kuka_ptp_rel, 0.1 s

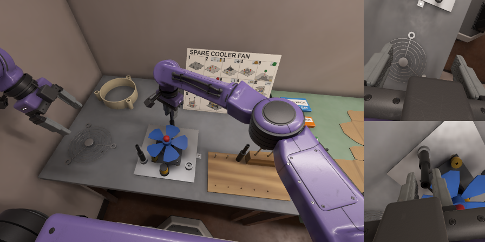R joints 92 -12 76 48 -49 -98 119, 543 112 141, 0 0 -100, -50 -87 0, 25. L joints 152 103 48 116 -27 -127 -13, 384 396 274, 6 -37 -93, -99 -17 0, 94. Torso joints 775. Base. Head 8 54. Camera 123 10 682, 58 8 -81, 13 -99 0

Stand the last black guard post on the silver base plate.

R: PTP_REL {A1 1.61, A2 1.42, A3 1.05, A4 1.09, A5 1.43, A6 -1.99, A7 -0.51}
L: PTP_REL {A1 0.01, A2 -0.10, A3 0.10, A4 -0.04, A5 0.17, A6 -0.09, A7 0.11}
SET_torso({t1 -0.9})
